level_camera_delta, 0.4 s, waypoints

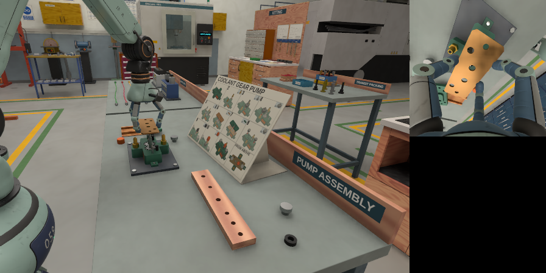R -202 284 771, 0 100 0, -94 0 -34, 63, tips 0 -47 147, 29 22 145, -29 22 145. Base. Camera 409, 1 38 92, 100 -2 0

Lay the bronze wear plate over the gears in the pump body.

R505511493500500500485t500515498i496491498m504491498 B500500500
